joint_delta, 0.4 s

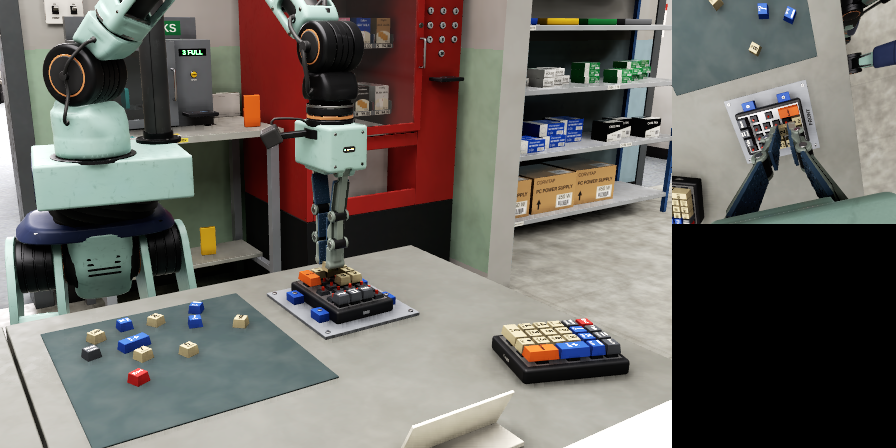R joints -50 41 -27 93 22 51 96, 494 270 73, 1 0 -100, -99 -15 -1, 15. Torso joints 371. Camera 1341 -91 385, -88 38 -28, 40 92 0

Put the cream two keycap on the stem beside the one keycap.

R485504501498502498520495
